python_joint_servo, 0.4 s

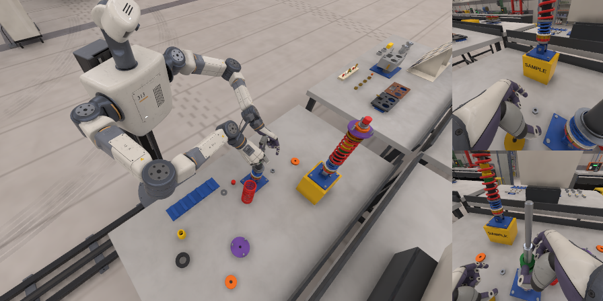R joints 84 12 -96 94 35 -71 132, 613 104 231, 24 52 -82, 91 -42 0, 18, tips 17 23 107, 17 68 108, 6 44 68, -10 41 61, -21 41 55. L joints 50 55 -70 103 25 -47 107, 620 224 124, 29 -50 -82, -87 -50 0, 48, tips 15 -4 124, 15 -90 126, 6 -44 74, -10 -40 66, -21 -39 59. Torso joints 679. Base. Camera 721 -455 987, -28 54 -80, 87 49 3
right.servo_j([1.469, 0.210, -1.678, 1.637, 0.607, -1.232, 2.297])
right.gripper.move(0.018)
right.move_thumb(0.017, 0.023, 0.107)
right.move_index(0.017, 0.068, 0.108)
right.move_middle(0.006, 0.044, 0.068)
right.move_ring(-0.010, 0.041, 0.061)
right.move_little(-0.021, 0.041, 0.055)
left.servo_j([0.864, 0.961, -1.214, 1.805, 0.437, -0.828, 1.861])
left.gripper.move(0.048)
left.move_thumb(0.015, -0.004, 0.124)
left.move_index(0.015, -0.090, 0.126)
left.move_middle(0.006, -0.044, 0.074)
left.move_ring(-0.010, -0.040, 0.066)
left.move_little(-0.021, -0.039, 0.059)
torso.move(0.679)
base.move(0.000, 0.000, 0.000)

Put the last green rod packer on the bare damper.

right.servo_j([1.445, 0.207, -1.690, 1.627, 0.579, -1.220, 2.308])
right.gripper.move(0.014)
right.move_thumb(0.016, 0.025, 0.106)
right.move_index(0.017, 0.064, 0.107)
right.move_middle(0.006, 0.044, 0.069)
left.gripper.move(0.049)
left.move_thumb(0.015, -0.003, 0.124)
left.move_index(0.015, -0.091, 0.126)
left.move_middle(0.007, -0.044, 0.073)
left.move_ring(-0.010, -0.041, 0.066)
left.move_little(-0.021, -0.040, 0.059)
